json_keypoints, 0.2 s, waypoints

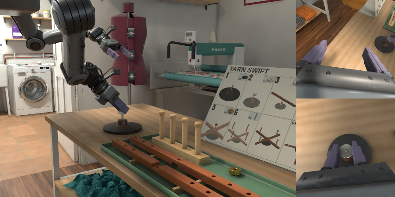R 352 -255 87, 70 0 -71, 0 -100 0, 33. L 538 83 286, 40 -72 -56, -90 -43 -9, 94. Base. Camera -206 -1304 331, 54 83 -17, 84 -54 0
{"right": {"points": [267.4, -254.9, 172.3, 351.9, -228.2, 87.1, 351.7, -281.6, 86.9]}, "left": {"points": [489.6, 169.9, 353.3, 486.7, 58.6, 280.8, 589.2, 107.4, 291.5]}, "base": [0.0, 0.0, 0.000]}

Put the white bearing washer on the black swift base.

{"right": {"points": [267.6, -254.5, 171.5, 352.2, -244.3, 86.3, 352.1, -264.7, 86.3]}, "left": {"points": [489.7, 169.9, 353.5, 486.8, 58.6, 281.0, 589.3, 107.3, 291.8]}, "base": [-0.1, -0.1, 0.000]}
